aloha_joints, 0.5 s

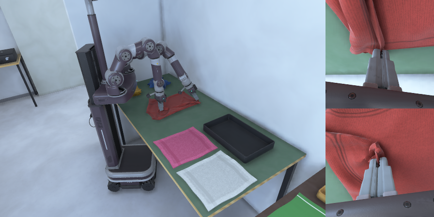R joints -24 33 34 109 0 4 -6, 334 -66 814, -1 0 -100, -50 87 0, 4. L joints -16 69 -4 85 104 -10 -85, 621 69 814, 47 4 -88, -10 100 -1, 2. Torso joints 718. Base. Camera 441 -1406 1629, -6 85 -52, 100 3 -7
[-0.277, 1.212, -0.062, 1.476, 1.820, -0.176, -1.486, 0.02, -0.424, 0.577, 0.586, 1.909, -0.001, 0.073, -0.100, 0.04, 0.718, 0.000, 0.000, 0.000]

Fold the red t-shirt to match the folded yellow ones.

[-0.277, 1.216, -0.068, 1.477, 1.836, -0.176, -1.502, 0.21, -0.422, 0.577, 0.586, 1.909, 0.012, 0.075, -0.115, 0.64, 0.718, 0.000, 0.000, 0.000]
